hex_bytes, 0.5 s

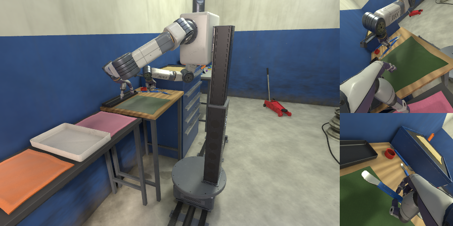R -183 452 1437, 0 100 0, 8 0 100, 8, tips 18 30 107, 18 61 108, 6 45 63, -10 43 56, -22 42 51. L -301 376 1151, 0 100 0, -40 0 -92, 96, tips 15 12 123, 23 -106 124, 6 -106 125, -10 -40 66, -21 -39 60. Base. Camera 1343, -1 41 91, 100 3 0

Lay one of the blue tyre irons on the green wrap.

90938783A7F77F539AFFF800800800800800800800800800800800800800800800800800800800800800000800800800800800800800800800800800800800800800800800800
